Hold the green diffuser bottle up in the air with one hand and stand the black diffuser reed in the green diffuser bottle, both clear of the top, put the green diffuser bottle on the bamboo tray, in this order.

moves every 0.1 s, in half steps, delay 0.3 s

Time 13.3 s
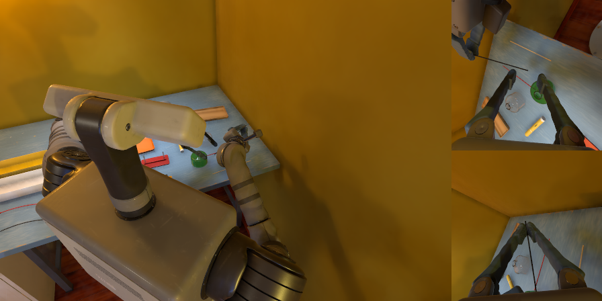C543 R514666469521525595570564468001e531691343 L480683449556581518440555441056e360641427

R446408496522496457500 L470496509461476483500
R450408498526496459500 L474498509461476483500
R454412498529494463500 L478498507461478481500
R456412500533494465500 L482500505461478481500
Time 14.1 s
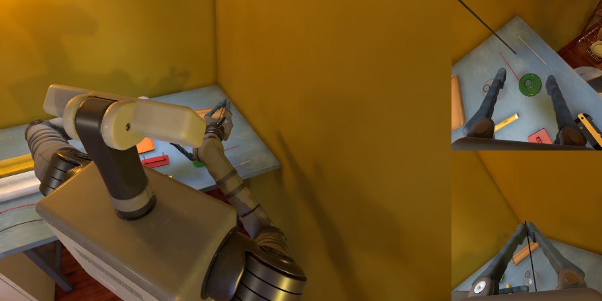C543 R497637468521491597593531483001e530686350 L471683452569572502470531410094e348637419

R466430499531502473500e501480522 L488500506466486487500
R474448499523502479500 L490500504474490489500
R482464497516502487500 L492500502482494493500
R490480498 L496500502490496496500
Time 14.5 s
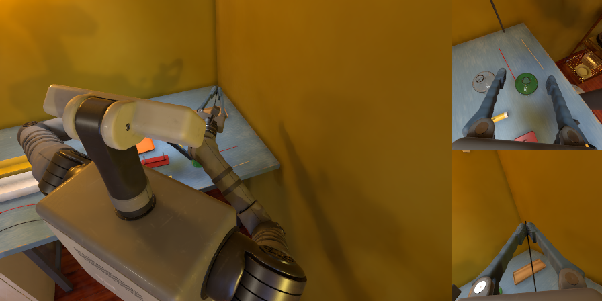C543 R490623468516467593598515488001e529684353 L468683453577564495483512402094e345637416

R496492500504500496500
hold
hold
hold
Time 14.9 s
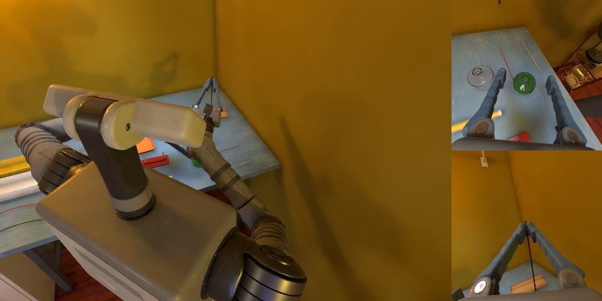C543 R486615468514455588599507488001e529681356 L467682453580559491488500401094e344637415

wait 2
L504508498
L506518498
L514538497
L518554497
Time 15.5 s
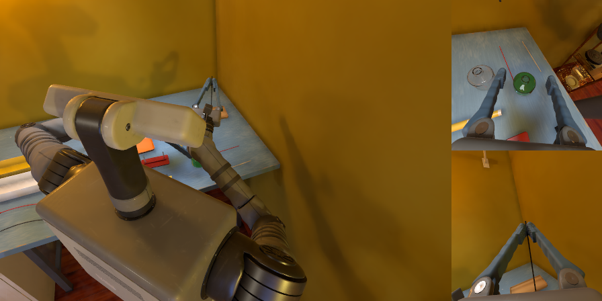C543 R486615468513455588599506488001e529681356 L467683454580559491489500401094e344637415

L524566495
L524568495
L520556495
L514540497
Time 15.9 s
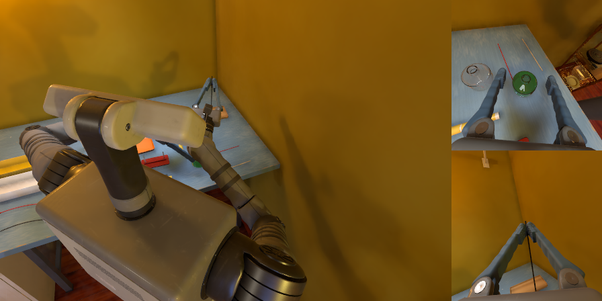C543 R486615468513455588599506488001e529681356 L469689453580559490488500401094e346640415

L508522498
hold
hold
hold
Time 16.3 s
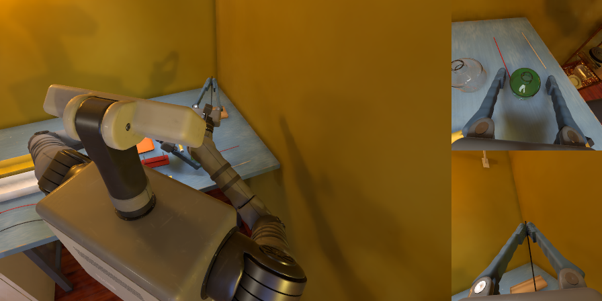C543 R486615468513455588599506488001e529681356 L472698452580559491488500401094e349647416

L500500500500500500464
hold
hold
hold
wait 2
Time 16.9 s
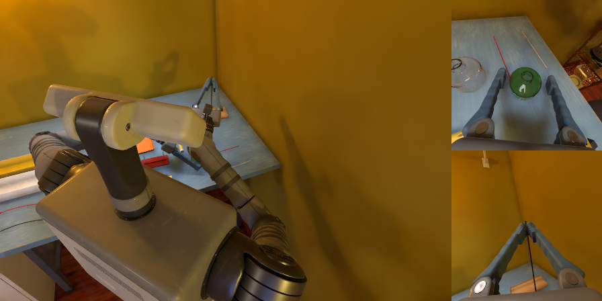C543 R486615468513455588599506488001e529681356 L472699452580559491489500401094e349647416

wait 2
L500492500
L500482500
L500464500
L502448502
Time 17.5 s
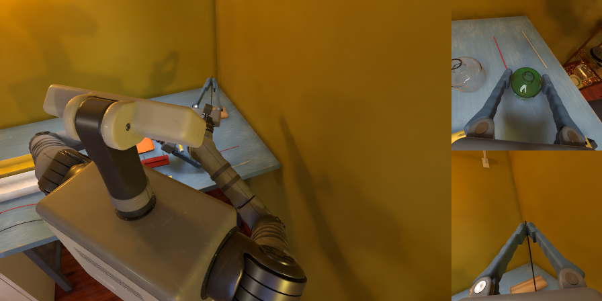C543 R486615468513455588599506488001e529681356 L472699452580559491489500401067e349647416

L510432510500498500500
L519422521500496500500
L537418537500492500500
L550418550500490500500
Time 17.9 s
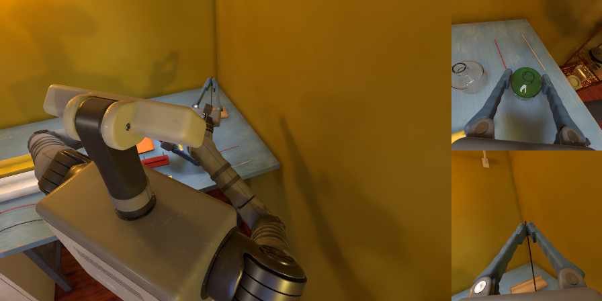C543 R486615468513455588599506488001e529681356 L472694452580559491489500401067e349645416

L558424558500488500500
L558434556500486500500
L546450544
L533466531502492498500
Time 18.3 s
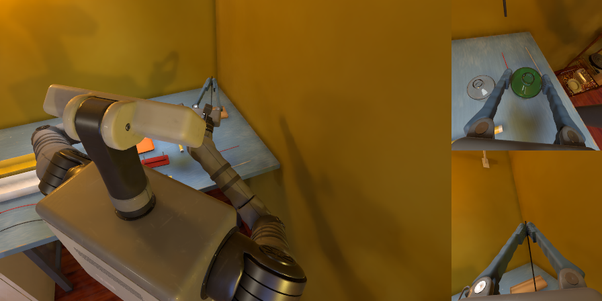C543 R486615468513455588599506488001e529681356 L479679459580559494493500400067e355644422

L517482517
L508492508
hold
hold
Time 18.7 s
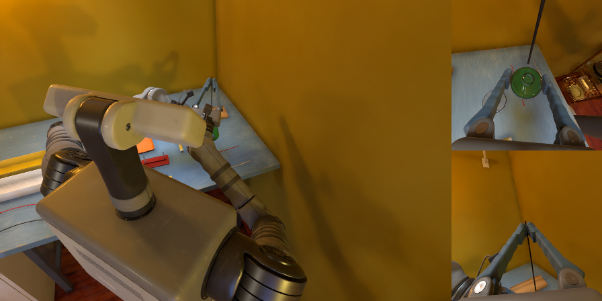C543 R486615468513455588599506488001e529681356 L486672466580559498498500400067e361644427

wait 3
R500502500
R498506500
R496514500
R494520500
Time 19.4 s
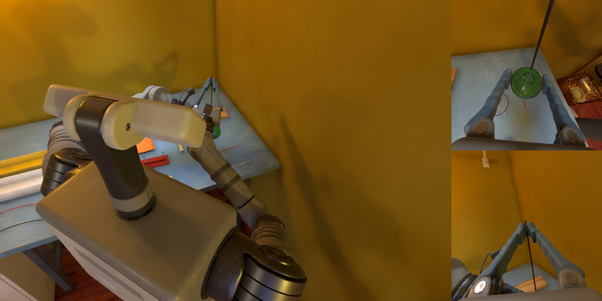C543 R486615468513455588599506488001e529681356 L487671467581559499499500400067e362644427

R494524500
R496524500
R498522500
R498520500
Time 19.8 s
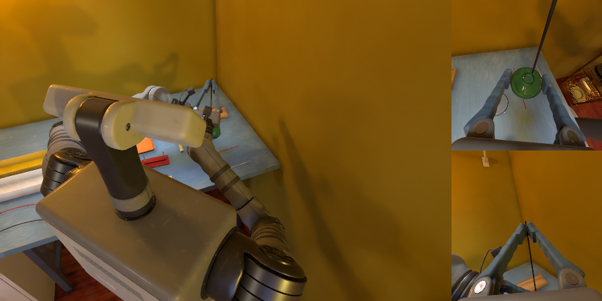C543 R486618468513455588599506488001e529682355 L487671467581559499499500400067e362644427

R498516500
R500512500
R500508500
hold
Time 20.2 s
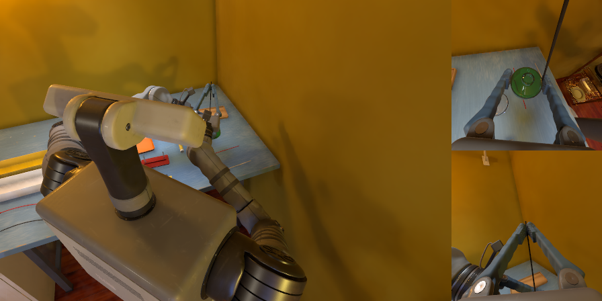C543 R485622468513455588599506488001e528683354 L487671467581559499499500400067e362644427

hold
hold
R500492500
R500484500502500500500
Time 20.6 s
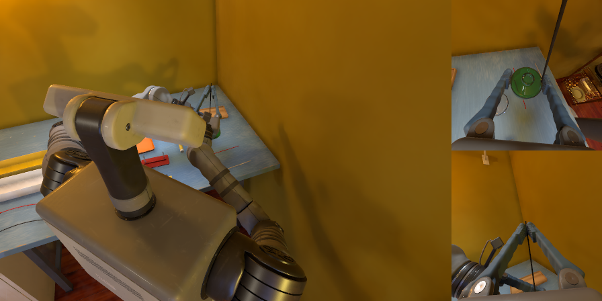C543 R485623468513455588599506488001e528684353 L487671467581559499499500400067e362644427

R502476504508502500500
R502474506516502499500
R502480510520502499500
R500486508518500499500
R500494506512500498500
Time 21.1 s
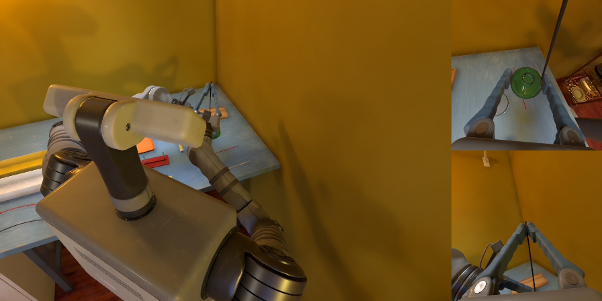C543 R485620468514453587599506488001e528683354 L487671467581559499499500400067e362644427

hold
R500500500
hold
hold
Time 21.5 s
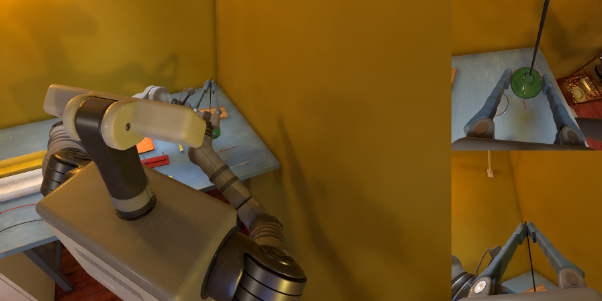C543 R485618470514445582599507488001e528681356 L487671467581559499499500400067e362644427

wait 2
R500504500
R502506498
R502512498
R502516498
R500520498
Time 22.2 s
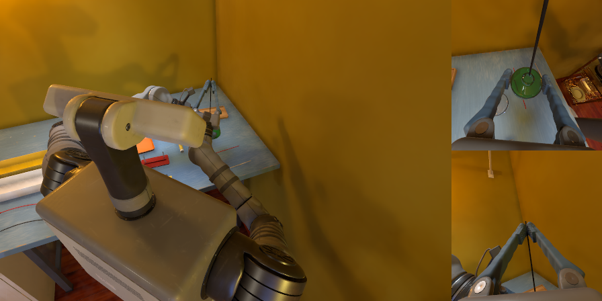C543 R485618470513445582599506488001e528681356 L487671467581559499499500400067e362644427

R498520498
R498516498
R498510500
R500506500
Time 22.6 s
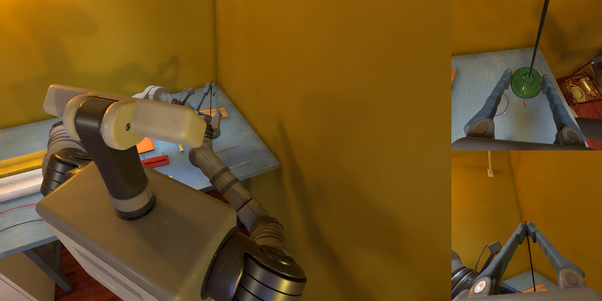C543 R485621469513445582599506488001e528682355 L487671467581559499499500400067e362644427

hold
hold
hold
R500506500
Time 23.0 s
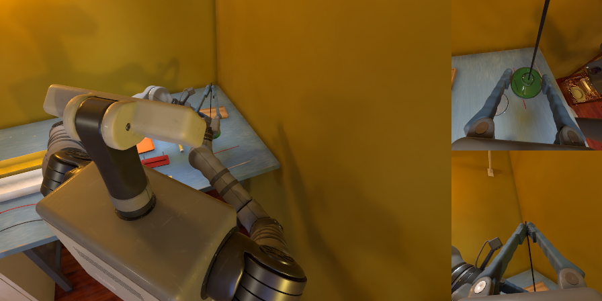C543 R485623469513445582599506488001e528683354 L487671467581559499499500400067e362644427

R498514500
R498528500
R496538500
R496546498
R496546498
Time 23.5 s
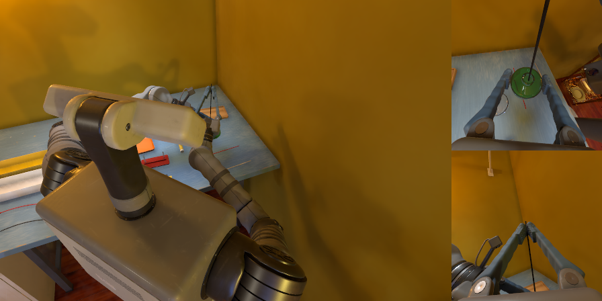C543 R485624469513445582599506488001e528683354 L487671467581559499499500400067e362644427

R498540498
R498530500
hold
hold
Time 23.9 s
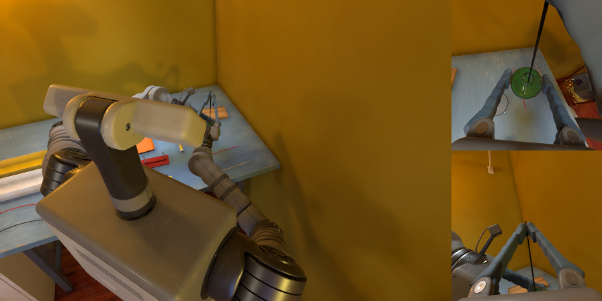C543 R485632469514445582599506488001e528685352 L487671467581559499499500400067e362644427

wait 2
R500500500500500500540
R500500500500500500540
R500500500500500500540
R500500500500500500540
R500500500500500500540
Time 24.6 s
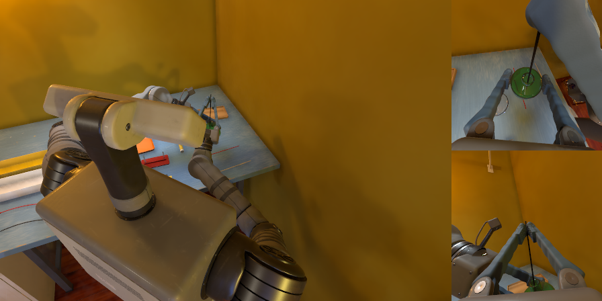C543 R484634469513445582599506488001e528685352 L487671467581559499499500400067e362644427

R500500500500500500521
hold
hold
hold
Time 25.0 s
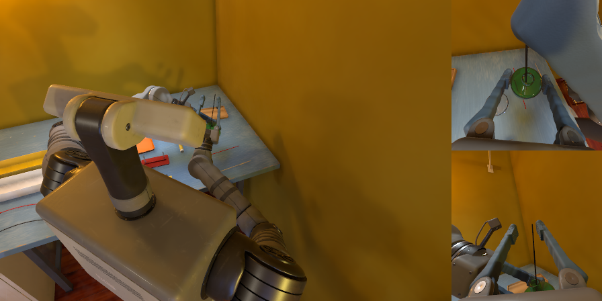C543 R484634469513445582599506488046e528685352 L487671467581559499499500400067e362644427

hold
hold
hold
R500500496
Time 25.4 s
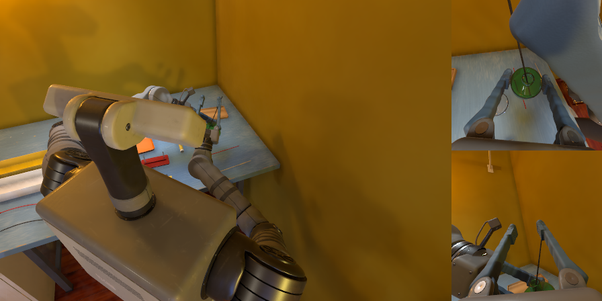C543 R484634469513445582599506488050e528685352 L487671467581559499499500400067e362644427

R500500490
R499498478
R499498464
R496494450
R496494438
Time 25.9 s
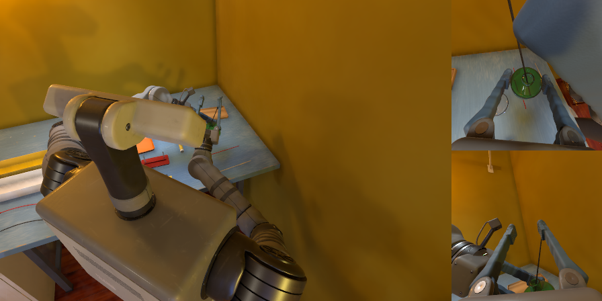C543 R484634468513445582599506488050e528685351 L487671467581559499499500400067e362644427

R494494434e513526460
R496496436e513524462
R496496448e509518468
R499496462
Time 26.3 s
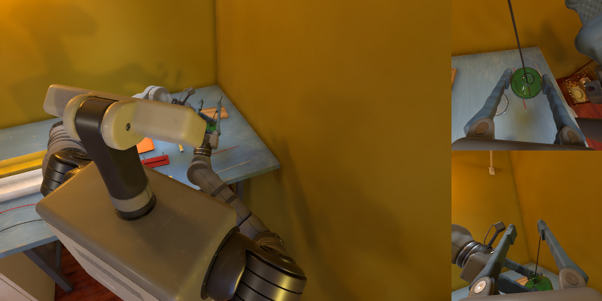C543 R484633458513445582599506488050e529690344 L487671467581559499499500400067e362644427

R499496476
hold
hold
hold
